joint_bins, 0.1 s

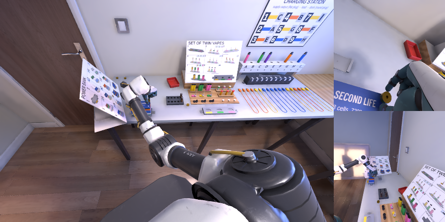R joints 39 -6 73 -32 -84 43, 616 -254 101, 0 -1 -100, 71 -70 0, 13, tips 13 27 124, 17 66 125, 7 45 69, -10 41 62, -21 40 57. Torso joints 348. Base. Head -32 47. Camera 77 -45 646, 55 -36 -75, -53 -85 2

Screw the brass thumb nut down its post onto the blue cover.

128 128 128 128 128 128 14 125 131 128 131 125 128 128 128 128 128 128 128 128 128 128 128 128 128 128 128 128
